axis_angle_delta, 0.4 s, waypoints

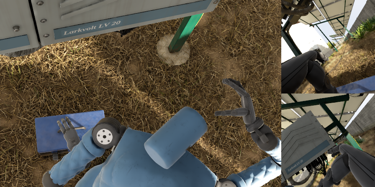R 451 -51 1073, -19 98 -11, 92 21 32, 96, tips 17 -13 122, 29 106 123, 6 107 125, -18 107 121. L 233 461 325, 36 54 -76, -42 -64 -64, 96, tips 17 13 122, 29 -105 124, 6 -107 124, -18 -107 121. Camera -98 202 2145, 36 1 -93, 45 -88 17

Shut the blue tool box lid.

done
